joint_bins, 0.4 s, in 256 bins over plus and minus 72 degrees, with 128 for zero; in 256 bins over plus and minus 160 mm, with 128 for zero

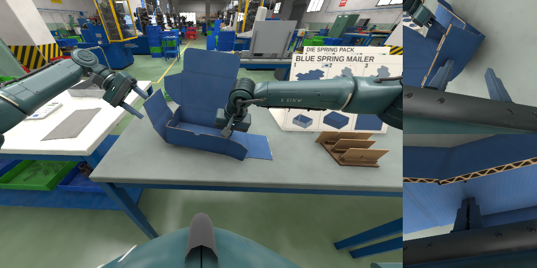R joints 103 31 -104 100 -94 72 -99, 510 -98 17, 28 5 -96, 18 98 10, 3. L joints 89 45 -75 66 130 -91 35, 537 201 123, -12 -72 -68, -20 69 -70, 60. Torso joints 246. Base. Head 0 40. Camera 112 0 364, 76 0 -65, 0 -100 0

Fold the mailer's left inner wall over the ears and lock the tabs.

128 128 128 127 129 128 128 0 130 122 128 139 122 137 135 139 128 128 128 128 128 128
